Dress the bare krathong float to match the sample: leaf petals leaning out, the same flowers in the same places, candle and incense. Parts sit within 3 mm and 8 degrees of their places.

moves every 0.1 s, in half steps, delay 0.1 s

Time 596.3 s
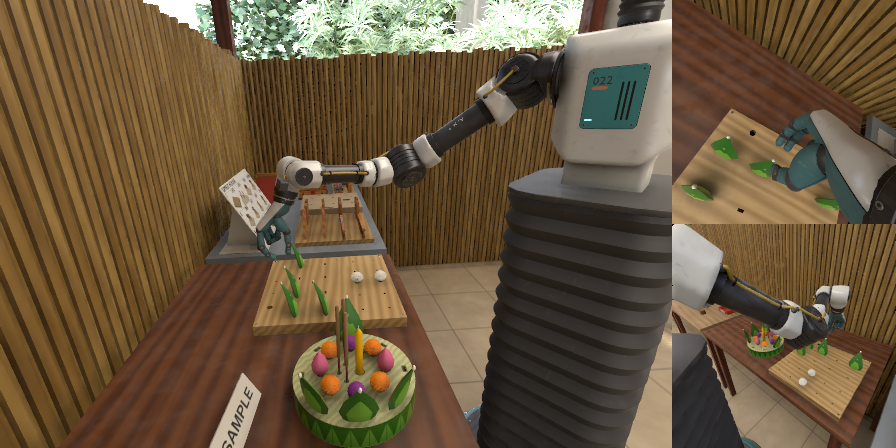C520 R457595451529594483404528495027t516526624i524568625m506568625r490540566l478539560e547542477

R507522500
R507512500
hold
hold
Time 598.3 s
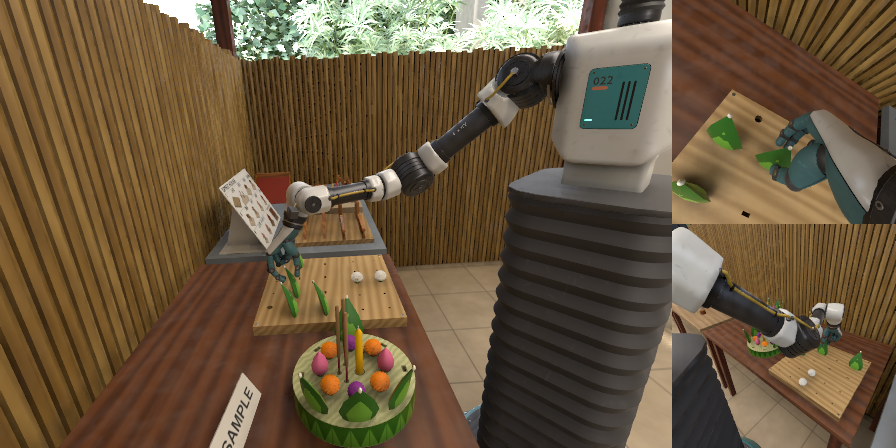C520 R462611452528595484404528495025t515527624i524567625m506567625r490540566l478539560e551548476

R508510499t500505500i500495500m500495500
R506502499t500504500i500495500m500495500
Rt500504500i500495500m500495500
Rt500504500i500495500m500495500
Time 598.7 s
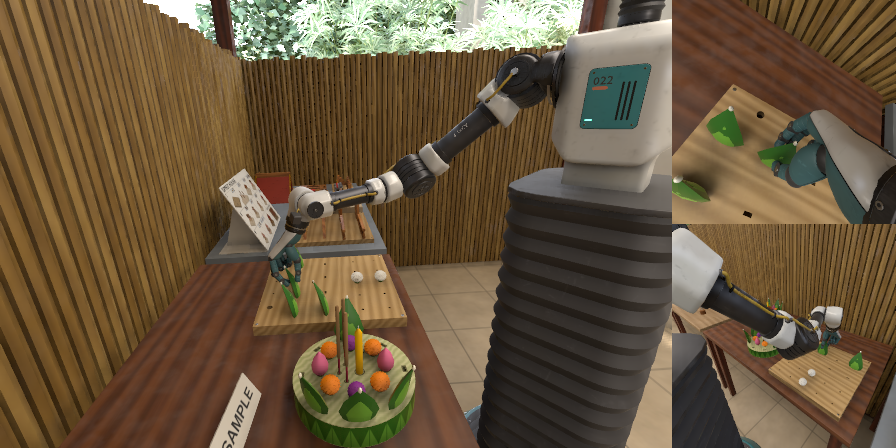C520 R463614452528595484404528495013t515533624i524560625m506560625r490540566l478539560e552549476

Rt500502500i499495500m500495500
Ri499499499m500499499
Rt501507498i499498499m500498499r500501499l500500499
R503494500t501512496i499497498m499497498r500500497l501500497
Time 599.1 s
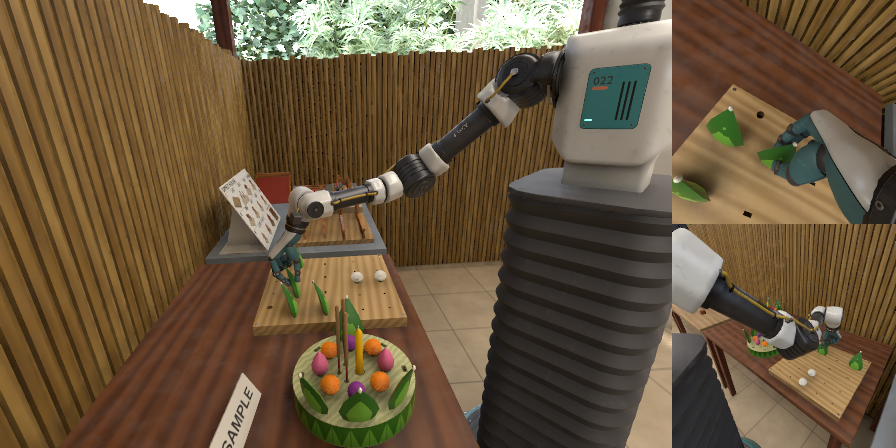C520 R463613452528595484404528495011t515533625i524558625m507558625r490540566l478539560e552549476

R503490500t501513496i499495499m499495498
R503484500i499494498m499494497r500500497l501501497
R503474500i499493498r500500497l501501497
R504462498
